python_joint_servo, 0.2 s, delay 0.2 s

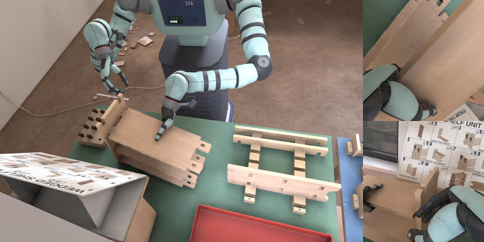R joints 47 30 -6 125 89 -129 115, 491 -129 1108, 11 56 -82, 98 -18 0, 20, tips 13 23 104, 17 55 105, 3 56 105. L joints 67 33 -57 95 44 -73 -88, 635 23 1020, 98 -20 4, 0 21 98, 6, tips 11 -29 104, 15 -47 105, 3 -48 105. Torso joints 266. Base. Camera 991 298 1692, -53 -26 -81, -23 96 -15
right.servo_j([0.826, 0.531, -0.102, 2.184, 1.547, -2.251, 2.010])
right.gripper.move(0.020)
right.move_thumb(0.013, 0.023, 0.104)
right.move_index(0.017, 0.055, 0.105)
right.move_middle(0.003, 0.056, 0.105)
left.servo_j([1.163, 0.572, -0.992, 1.660, 0.772, -1.281, -1.537])
left.gripper.move(0.006)
left.move_thumb(0.011, -0.029, 0.104)
left.move_index(0.015, -0.047, 0.105)
left.move_middle(0.003, -0.048, 0.105)
torso.move(0.266)
base.move(0.000, 0.000, 0.000)

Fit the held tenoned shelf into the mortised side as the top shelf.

right.servo_j([0.825, 0.531, -0.101, 2.185, 1.547, -2.251, 2.010])
right.move_thumb(0.012, 0.022, 0.104)
left.servo_j([1.166, 0.536, -0.991, 1.644, 0.760, -1.283, -1.510])
left.gripper.move(0.000)
left.move_thumb(0.014, -0.054, 0.093)
left.move_index(0.016, -0.032, 0.099)
left.move_middle(0.004, -0.038, 0.101)
